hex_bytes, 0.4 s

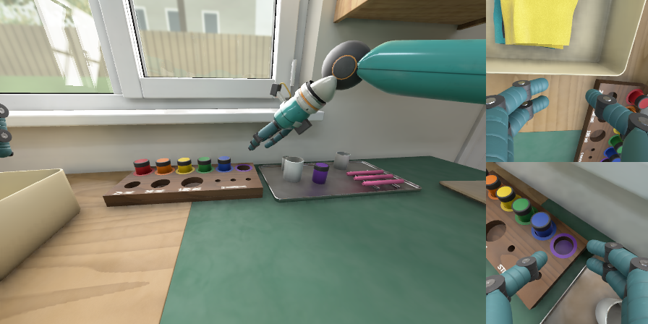R 48 117 426, -54 70 47, 65 -1 76, 45, tips 0 -31 146, 12 30 146, -12 30 147. L -329 69 183, -3 98 17, -20 -18 96, 42, tips 0 30 145, 12 -29 147, -12 -29 147. Base. Head -12 22. Camera 233, 0 37 93, 100 0 0

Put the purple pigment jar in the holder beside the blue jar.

5D1A545CB7627F58B3A49800800800800800800800800800800800800800800800AB3800800800800800800800800800800800800800800
